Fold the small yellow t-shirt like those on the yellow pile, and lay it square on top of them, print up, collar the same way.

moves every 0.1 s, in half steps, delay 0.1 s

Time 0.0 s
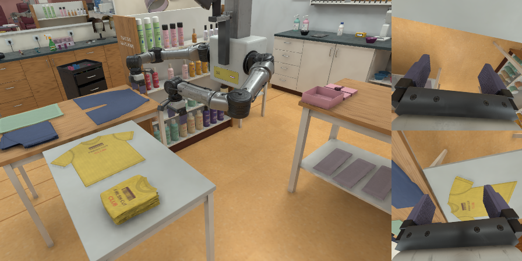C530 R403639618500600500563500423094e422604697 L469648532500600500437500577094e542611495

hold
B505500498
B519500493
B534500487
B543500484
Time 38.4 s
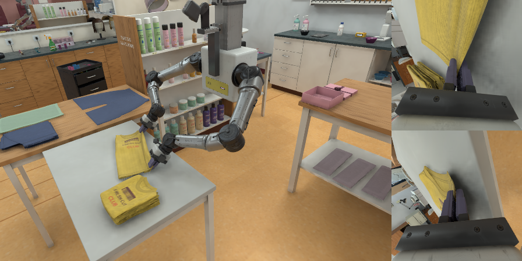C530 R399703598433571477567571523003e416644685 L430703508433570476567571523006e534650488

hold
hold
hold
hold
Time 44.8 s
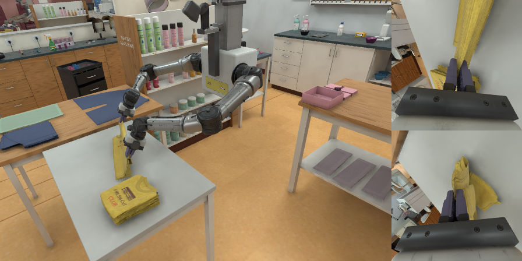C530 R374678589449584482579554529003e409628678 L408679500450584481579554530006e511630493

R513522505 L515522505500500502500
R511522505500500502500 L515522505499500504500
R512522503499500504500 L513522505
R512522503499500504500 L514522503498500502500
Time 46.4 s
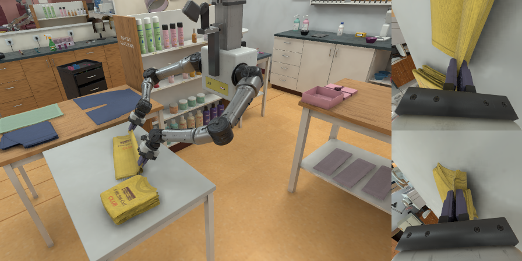C530 R385696593441578478573563528003e412637682 L419696504442578477573563528006e522642490

R515518505499500506500 L513518505499500506500
R513516505498500508500 L515516505496500507500
R513514505496500509500 L513514505496500509500
R513514505496500509500 L513514505496500509500
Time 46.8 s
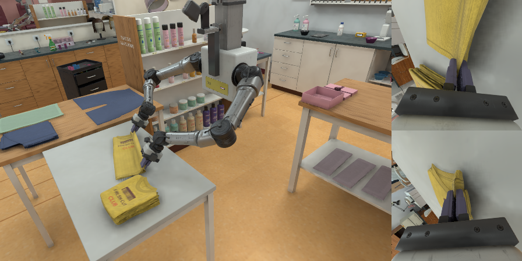C530 R388699594438575477570566527003e413640683 L422699505438575476570566527006e525645489

R513512505496500509500 L512512503498500508500
R508508502 L507508504499500506500
hold
L500500500
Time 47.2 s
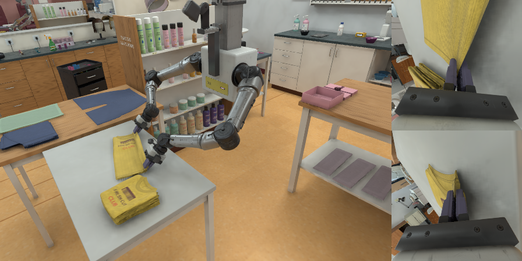C530 R390702595434571475566571525003e415642684 L424702506434571475566571526006e529648489

hold
hold
R502500500499500506500 L504502499497500503500
R504500501495500511515 L508502500496500507513
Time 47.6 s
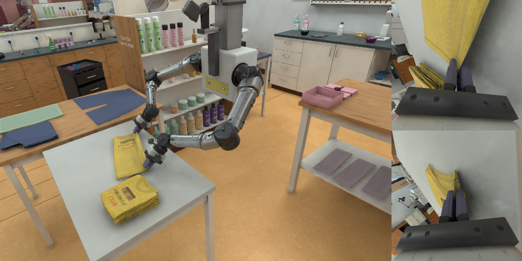C530 R390702595434571475566571525003e415642683 L424702506434570475566571526006e529648489

L508502500496500507500
hold
hold
L496498499
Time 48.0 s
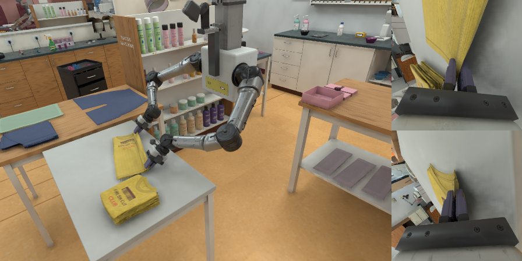C530 R391702595431567473563574524003e415643684 L426702506431567473563574524012e531650489

hold
hold
hold
R502500500 L502500500
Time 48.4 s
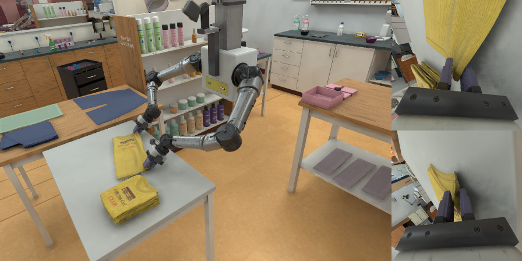C530 R391702595431567473563574524018e415643684 L425702506431567473563574524019e531650489

R509498504 L509500504e503494495
R519498508 L519500506
R525500510 L525498508
R525500508 L525500508
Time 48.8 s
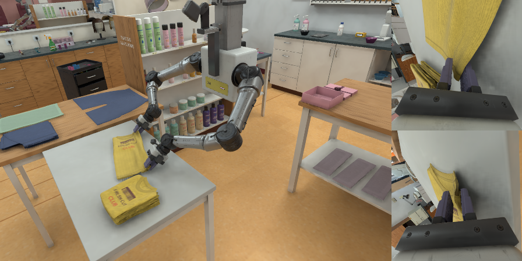C530 R392702596431567474563574524018e416644685 L427702506431567473563574524019e532649488

R523500507 L523498509
R523500507500500500503 L523498509500500500503
R525500510 L523500509
R525498510500500500511 L525498508500500498511
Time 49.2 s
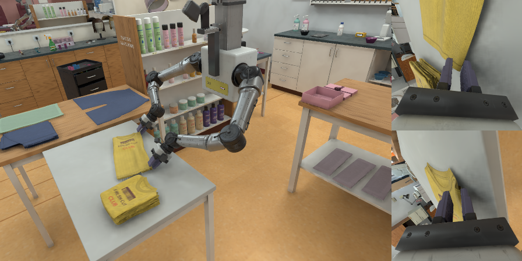C530 R397701597431567473563574524018e416644686 L432701508431567473563574524019e536650487

R521486507503498495500 L521486507503500495500
R516472503505500489512 L515472505505500489519
R510462502505500485500 L510462502505500485500
R511462505505500485509 L509460504505500485511
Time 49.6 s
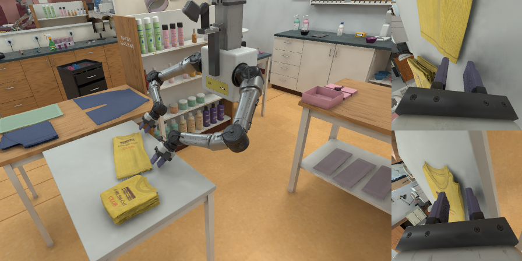C530 R402699599433570474565571525038e416643687 L437699510434570474566571525036e538648485

R513462505507500485500e489470504 L513462505505500485500
R515466505505500485500 L515466507505500485500
R508478502 L507478504
L502492500
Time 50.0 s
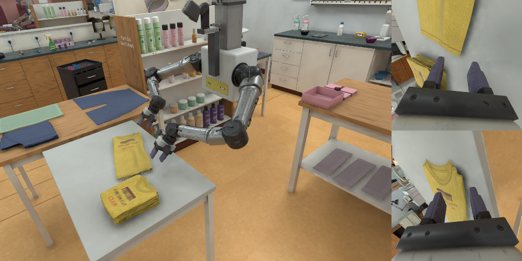C530 R405690600442578477573562528047e414637689 L439690511442579477573562528047e537640482

R500500500
hold
R497498497502498498503 L498498498502498498503
R481488484507488497500 L493490496507488497500
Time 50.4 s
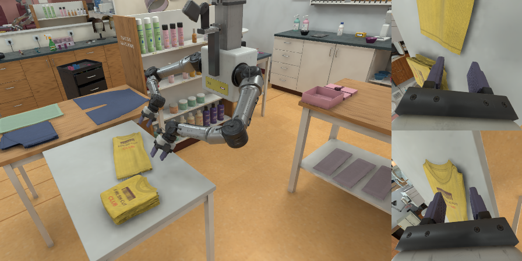C530 R405690600442579477573562528047e414637688 L440690511443579478574562528047e537640482

R466476470511476496506 L487480495511476496506
R460470460513470495500 L484476497513470495500
R460470460514468493504 L484474500514468493503
R464474459514468493500 L485478503514468493500
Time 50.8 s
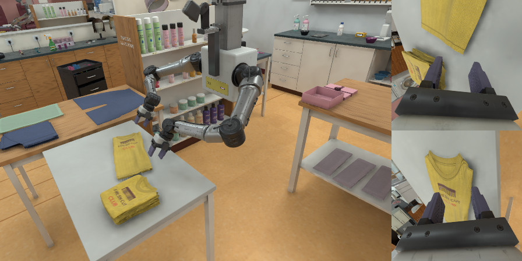C530 R399686595448582476570557542053e412633686 L438687510448582475570557542053e533640483

R466474460514470493503 L485478505514468493503
R466476460513470495500 L484478507513468495500
R468476460513468495503 L484478509513470495503
R469478463514468493500 L483480511514470493500e464490517
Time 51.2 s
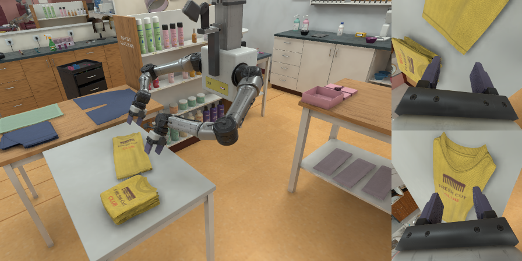C530 R392681586458587473561549562058e409629679 L434682511458587473561549563059e527639486

R473480463514470493503 L483482513514470493503e463492518
R474482461513470495500 L482484515513468495500e463494520
R476484462513468495503 L484486517513468495503
R477486464514468493500e491478455 L485486519514470493500
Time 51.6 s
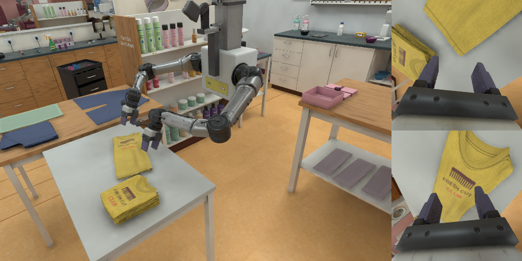C530 R386677578468591474547539579064e407625671 L431678513468591474547539579065e519638490

R477488464514468493503 L483488521514470493503
R479490465513468495500 L483490521513468495500
R483494467513470495500 L485492521513468495500
R485498468511472494500 L487494524511472494500
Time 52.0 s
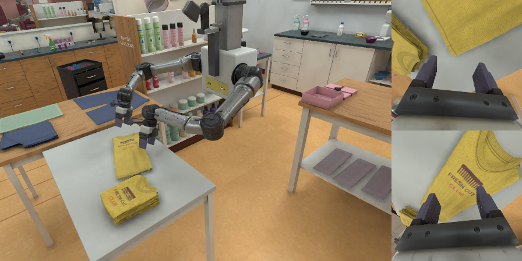C530 R381674571478595477529529591070e406621662 L427676517478595477529529591071e512638495

R485498466511476494504 L484496525511476494504
R485498464511476496500 L481496531511476494500
R488496462511476496500 L481496533509476496500
R492498463511476496500 L480496536509476496500
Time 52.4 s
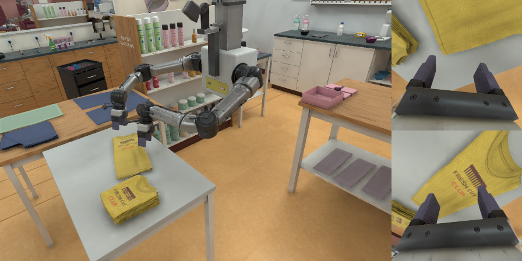C530 R378674564486597482512520597074e406620651 L424675523486597482512520597075e506638501

R494498462509476496504 L481496541511476496504
R496500460510478494500 L480496543511478496500
R497498458511478494500 L480496545511478496500
R499498457511476496500 L478496546510476494500
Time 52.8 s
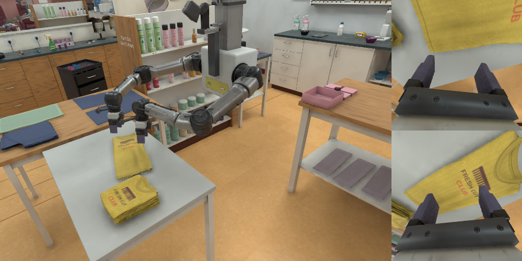C530 R377673556492599487496513599078e407620639 L420674531492599487495512599079e500639508

R501498457509476496504 L477498550510476494504
R503500460509476496500 L478498554511476496500
R505500460511478496500 L477498556511476496500
R508500457511476496500 L477498556511476496500
